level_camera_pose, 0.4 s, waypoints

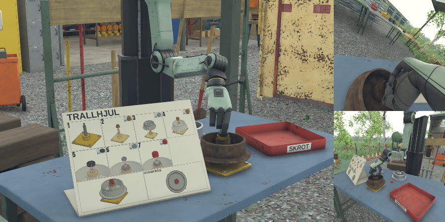R 196 489 1556, -1 100 -3, -1 -3 -100, 5, tips 23 39 128, 24 71 130, 8 53 76, -13 50 69. Base. Camera 614, 0 25 97, 100 0 0
R549622639499600497499497400005t500500500i500500500m500500500r500500500 B500500500

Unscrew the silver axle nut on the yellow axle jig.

R549622639502600497542496409000t501510496i502491495r500502499 B501500500
